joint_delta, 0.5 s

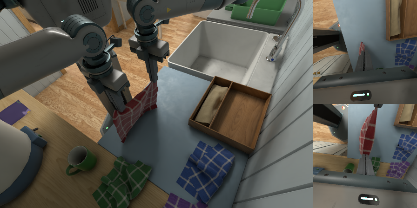R joints 87 24 -95 124 -96 86 -13, 453 -49 246, 0 0 -100, 92 38 0, 2. L joints 77 35 -88 137 79 -94 34, 399 121 231, -1 0 -100, 92 38 -1, 2. Torso joints 880. Base. Camera 802 -78 669, -54 25 -81, 55 83 -11

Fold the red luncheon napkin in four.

R480477490414479484440501 L483531491435470526407501 B500500500
